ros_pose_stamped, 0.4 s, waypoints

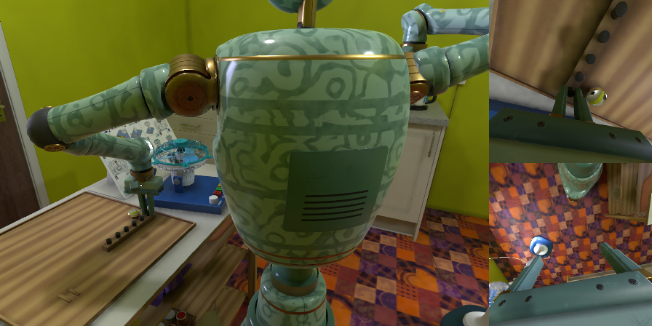R 235 -399 402, 0 0 -100, 57 82 1, 110. L 312 399 38, 0 -1 -100, 35 94 -1, 14. Base. Camera -606 246 573, 91 -17 -38, -18 -98 0
right_pose: {position: {x: 0.2345, y: -0.3994, z: 0.4016}, orientation: {x: 0.297, y: 0.955, z: 0.002, w: 0.002}}
right_gripper: {position: 0.1100}
left_pose: {position: {x: 0.3118, y: 0.3990, z: 0.0378}, orientation: {x: 0.179, y: 0.984, z: -0.007, w: 0.001}}
left_gripper: {position: 0.0138}
base: {forward: 0.0000, left: 0.0000, turn_left: 0.000}

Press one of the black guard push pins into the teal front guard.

right_pose: {position: {x: 0.2339, y: -0.3998, z: 0.4012}, orientation: {x: 0.293, y: 0.956, z: 0.007, w: -0.001}}
left_pose: {position: {x: 0.3118, y: 0.3990, z: 0.0578}, orientation: {x: 0.184, y: 0.983, z: -0.004, w: -0.002}}
left_gripper: {position: 0.0003}
base: {forward: -0.0003, left: 0.0005, turn_left: -0.001}
